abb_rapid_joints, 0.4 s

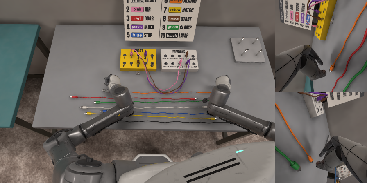R joints 22 49 -60 107 -8 -88 53, 557 -371 56, 1 -64 -77, 100 0 1, 9, tips 16 32 135, 17 68 135, 7 47 80, -11 44 72. L joints 17 36 -53 107 -18 -88 39, 556 295 57, 8 64 -77, -99 13 0, 9, tips 15 -32 134, 17 -69 136, 7 -46 80, -11 -43 71. Torso joints 892. Base. Camera 107 113 1040, 40 1 -92, 2 -100 0
T_ROB_R: MoveAbsJ [21.8,48.7,-60.0,107.2,-8.4,-87.6,52.6], vmax, fine, tool0;
T_ROB_R: g_MoveTo 8.9;
T_ROB_R: Set_thumb [15.5,32.5,134.8];
T_ROB_R: Set_index [16.5,68.1,135.0];
T_ROB_R: Set_middle [6.9,47.1,80.5];
T_ROB_R: Set_ring [-10.8,43.7,71.6];
T_ROB_L: MoveAbsJ [17.1,36.2,-53.2,106.9,-17.6,-88.2,38.5], vmax, fine, tool0;
T_ROB_L: g_MoveTo 9.5;
T_ROB_L: Set_thumb [15.5,-32.1,134.5];
T_ROB_L: Set_index [16.7,-69.1,135.6];
T_ROB_L: Set_middle [6.8,-46.5,80.0];
T_ROB_L: Set_ring [-10.9,-43.2,71.1];
Set_torso [892.1];
Set_base [0.0,0.0,0.0];

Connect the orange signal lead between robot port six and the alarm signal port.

T_ROB_R: MoveAbsJ [24.2,42.5,-68.1,95.6,-17.8,-92.5,51.3], vmax, fine, tool0;
T_ROB_R: g_MoveTo 9.2;
T_ROB_R: Set_thumb [15.4,32.5,134.8];
T_ROB_R: Set_index [16.3,68.5,135.0];
T_ROB_R: Set_middle [6.7,46.4,80.1];
T_ROB_R: Set_ring [-11.5,44.4,71.8];
T_ROB_L: MoveAbsJ [19.6,29.9,-59.6,92.6,-27.6,-93.6,40.2], vmax, fine, tool0;
T_ROB_L: g_MoveTo 9.6;
T_ROB_L: Set_thumb [15.7,-32.1,134.5];
T_ROB_L: Set_index [16.5,-68.8,135.5];
T_ROB_L: Set_middle [6.7,-46.5,80.2];
T_ROB_L: Set_ring [-10.9,-43.1,71.1];
